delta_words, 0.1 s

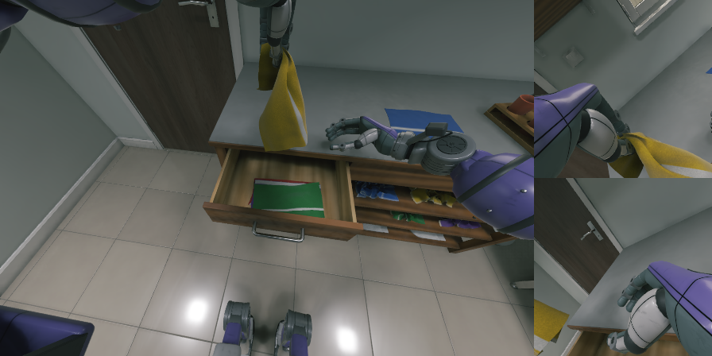R 174 329 347, -93 37 1, 1 0 100, 40, tips 15 19 124, 21 74 125, 4 74 125, -13 75 122. L 20 137 354, 5 96 28, -32 28 -91, 0, tips 16 -37 125, 22 -50 126, 3 -48 125, -13 -47 121. Base. Head 8 56. Camera 1225, 0 83 56, 100 0 0

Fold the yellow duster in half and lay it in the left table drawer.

R open 1t500500500i500499500m500500500r500499500 L right 0 open 1t503465483i497521490m502509495r500500501 E500499
